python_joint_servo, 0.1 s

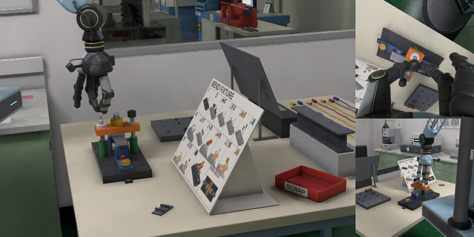R joints 18 11 19 128 -6 41 -130, 531 -11 198, 1 0 -100, -70 71 0, 21, tips 0 -24 175, 30 94 176, 0 20 177, -30 94 176. Torso joints 474. Base. Camera 1009 -1709 642, -13 95 -27, 99 12 -4
arm.servo_j([0.319, 0.199, 0.325, 2.241, -0.098, 0.709, -2.274])
arm.gripper.move(0.021)
arm.move_thumb(0.000, -0.024, 0.175)
arm.move_index(0.030, 0.094, 0.176)
arm.move_middle(0.000, 0.020, 0.177)
arm.move_ring(-0.030, 0.094, 0.176)
torso.move(0.474)
base.move(0.000, 0.000, 0.000)

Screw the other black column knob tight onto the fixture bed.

arm.servo_j([0.316, 0.218, 0.323, 2.250, -0.110, 0.682, -2.272])
arm.gripper.move(0.006)
arm.move_thumb(0.000, -0.013, 0.171)
arm.move_index(0.030, 0.095, 0.176)
arm.move_middle(0.000, 0.002, 0.170)
